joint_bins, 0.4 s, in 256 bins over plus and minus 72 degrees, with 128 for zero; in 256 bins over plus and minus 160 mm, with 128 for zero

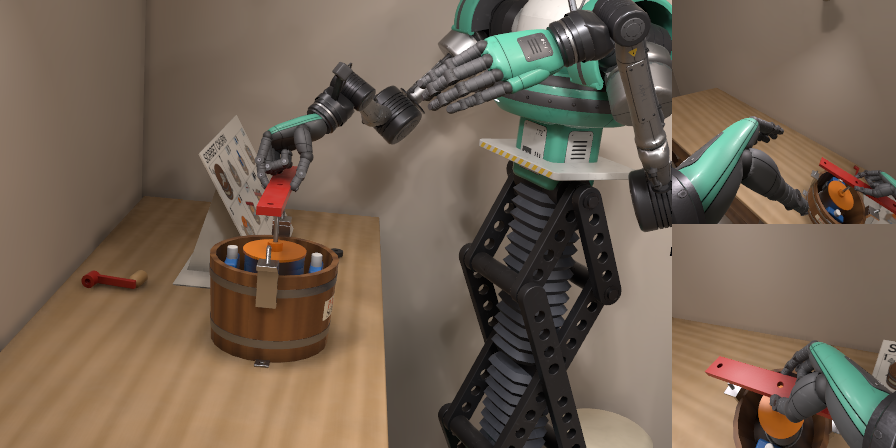R joints 43 7 -51 89 7 -69 91, 569 97 274, 24 57 -79, 92 -39 0, 19, tips 15 23 124, 14 70 125, 7 45 62, -10 43 56, -22 42 51. L joints 13 43 39 113 72 -88 41, 440 411 487, 36 -68 -63, -91 -42 -6, 96, tips 15 12 123, 21 -106 124, 4 -106 125, -13 -107 122, -28 -104 102. Torso joints 444. Base. Camera 1020 1459 645, -36 -89 -29, -93 35 8

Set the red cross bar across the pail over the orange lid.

127 127 127 124 126 132 128 10 127 128 128 128 128 128 128 128 128 128 128 128 128 128 128 128 128 128 128 128 128 128 255 128 128 128 128 128 128 128 128 128 128 128 128 128 128 128 128 128 128 128
